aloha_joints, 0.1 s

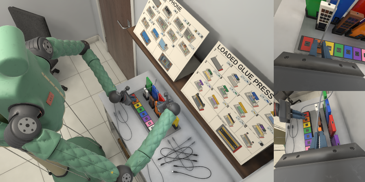R joints 51 21 -64 82 94 -73 -68, 767 99 197, -29 64 -71, 91 41 -1, 6. L joints 20 45 -64 120 -9 -87 92, 597 226 80, 65 30 -70, 42 -91 0, 15. Torso joints 916. Base. Camera 577 -699 1625, 3 54 -84, 100 -9 -3
[0.344, 0.788, -1.115, 2.094, -0.159, -1.522, 1.609, 0.13, 0.889, 0.369, -1.123, 1.422, 1.637, -1.277, -1.193, 0.05, 0.916, 0.000, 0.000, 0.000]

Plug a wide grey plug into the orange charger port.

[0.345, 0.785, -1.115, 2.094, -0.160, -1.524, 1.607, 0.00, 0.889, 0.373, -1.122, 1.425, 1.638, -1.278, -1.193, 0.00, 0.916, 0.000, 0.000, 0.000]
